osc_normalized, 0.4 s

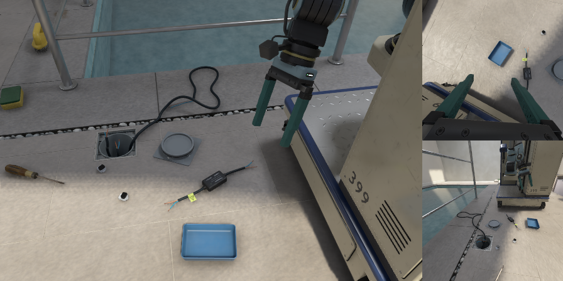R 532 -8 307, 31 30 -90, 33 -92 -19, 80. Camera 731 448 759, -12 -70 -71, -99 17 0

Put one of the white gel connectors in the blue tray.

[0.125, -0.046, -0.047, -0.048, 0.053, -0.043, -0.15]
